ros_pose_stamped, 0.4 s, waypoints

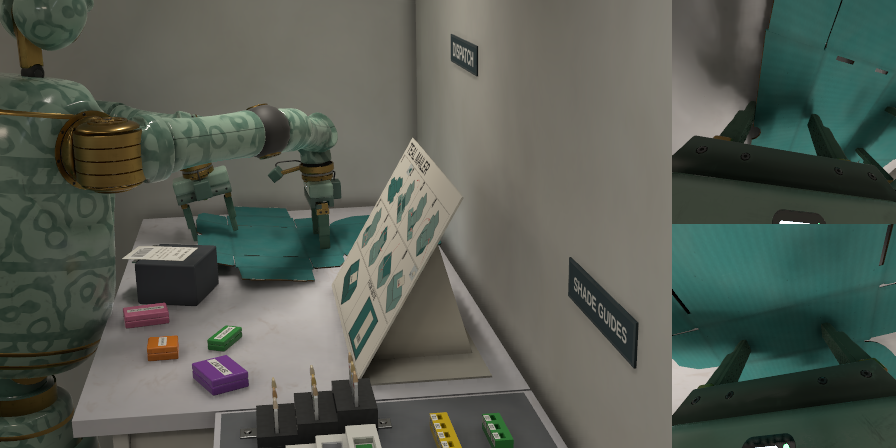R 643 -80 15, 2 -1 -100, 57 82 0, 100. L 482 67 35, 17 -11 -98, 81 -55 20, 71. Base. Camera -696 -1597 610, 65 71 -27, 73 -68 -3
right_pose: {position: {x: 0.6426, y: -0.0798, z: 0.0149}, orientation: {x: 0.296, y: 0.955, z: -0.003, w: 0.012}}
right_gripper: {position: 0.0999}
left_pose: {position: {x: 0.4824, y: 0.0674, z: 0.0351}, orientation: {x: 0.880, y: 0.465, z: 0.049, w: 0.087}}
left_gripper: {position: 0.0712}
base: {forward: 0.0000, left: 0.0000, turn_left: 0.000}

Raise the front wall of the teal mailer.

right_pose: {position: {x: 0.6409, y: -0.0790, z: 0.0015}, orientation: {x: 0.295, y: 0.955, z: -0.001, w: 0.010}}
right_gripper: {position: 0.1000}
left_pose: {position: {x: 0.4975, y: 0.0594, z: 0.0835}, orientation: {x: 0.879, y: 0.466, z: 0.052, w: 0.088}}
left_gripper: {position: 0.0700}
base: {forward: 0.0004, left: -0.0001, turn_left: 0.000}
